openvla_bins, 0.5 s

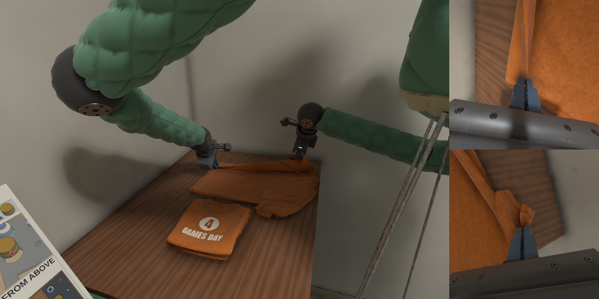R 287 23 1042, 1 65 76, 41 -70 59, 3. L -38 66 1101, 25 50 83, -25 86 -45, 3. Base. Camera 501, -4 -93 -38

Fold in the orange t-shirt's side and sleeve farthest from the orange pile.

122 140 112 140 101 94 4 128 128 128 128 128 128 1 128 128 128
